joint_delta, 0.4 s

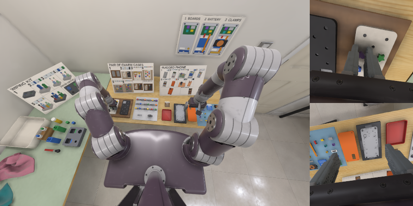R joints 11 14 28 122 0 16 -11, 335 -242 1050, 0 0 -100, 0 100 0, 94. L joints 32 65 23 76 0 16 -33, 408 405 840, 0 0 -100, 2 100 0, 16. Torso joints 853. Base. Camera 5 3 1711, 48 3 -87, 6 -100 0

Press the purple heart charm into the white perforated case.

R500499499500500502501500 L499501501500501501499484 B500500500
